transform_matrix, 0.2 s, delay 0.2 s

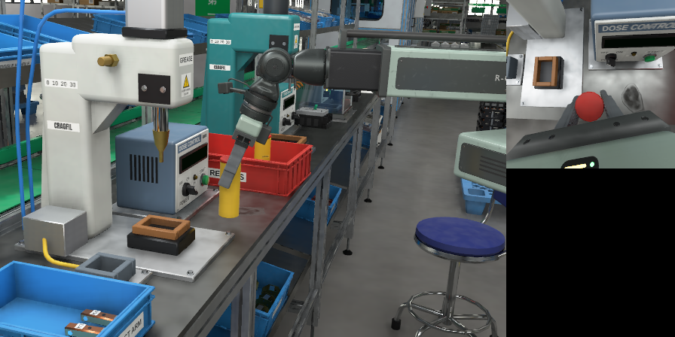R 414 588 107, 19 30 -94, 85 -53 0, 45. Camera -647 1094 460, 85 -45 -27, -46 -89 4
matrix: 0.495 0.849 0.187 0.414 0.793 -0.529 0.301 0.588 0.355 -0.001 -0.935 0.107; gripper: 0.045

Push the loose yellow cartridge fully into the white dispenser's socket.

matrix: 0.495 0.849 0.186 0.415 0.794 -0.529 0.301 0.589 0.353 -0.001 -0.936 0.155; gripper: 0.035
